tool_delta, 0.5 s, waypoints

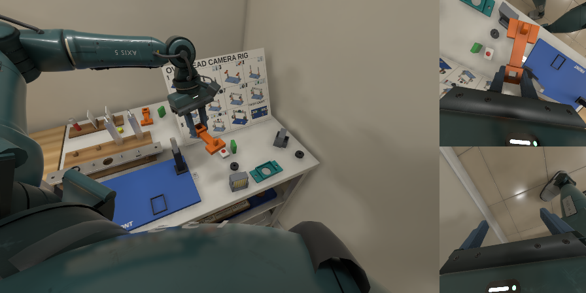R 366 898 -135, 1 100 0, -97 1 -26, 110. L -62 366 392, 14 98 -17, -76 -1 -65, 31. Base. Head 26 49. Camera 1327, 0 75 66, 100 0 0

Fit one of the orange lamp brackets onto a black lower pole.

R500500500500500500500 L474543475493504530469 B500500500
